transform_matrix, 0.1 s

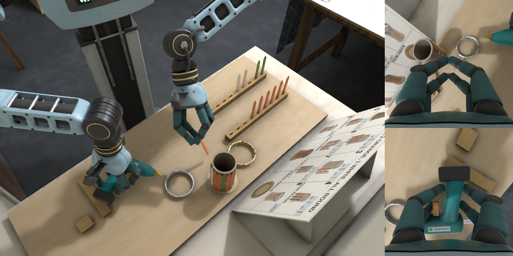R 504 -152 72, 10 -15 -98, -73 -69 3, 29, tips 19 -15 131, 19 31 131, -19 27 131, -19 -33 130. L 513 65 141, 58 -12 -80, -56 -78 -29, 0, tips 19 6 131, 19 -7 131, -19 -8 131, -19 7 131. Base. Camera 893 -107 777, -52 23 -82, 43 90 -3
right matrix: 0.680 -0.726 0.097 0.504 -0.712 -0.686 -0.147 -0.152 0.173 0.031 -0.984 0.072; gripper: 0.029; thumb: 0.019 -0.015 0.131; index: 0.019 0.031 0.131; middle: -0.019 0.027 0.131; ring: -0.019 -0.033 0.130
left matrix: 0.591 -0.558 0.582 0.513 -0.617 -0.778 -0.120 0.065 0.520 -0.288 -0.804 0.141; gripper: 0.000; thumb: 0.019 0.006 0.131; index: 0.019 -0.007 0.131; middle: -0.019 -0.008 0.131; ring: -0.019 0.007 0.131
base: 0.000 0.000 0.000

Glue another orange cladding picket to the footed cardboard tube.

right matrix: 0.681 -0.726 0.096 0.504 -0.713 -0.687 -0.145 -0.152 0.171 0.030 -0.985 0.072; gripper: 0.014; thumb: 0.019 -0.010 0.130; index: 0.018 0.024 0.130; middle: -0.019 0.020 0.130; ring: -0.019 -0.028 0.130
left matrix: 0.587 -0.561 0.584 0.549 -0.618 -0.776 -0.126 0.050 0.524 -0.287 -0.802 0.133; thumb: 0.019 0.003 0.129; index: 0.019 -0.003 0.129; middle: -0.019 -0.004 0.129; ring: -0.019 0.003 0.129
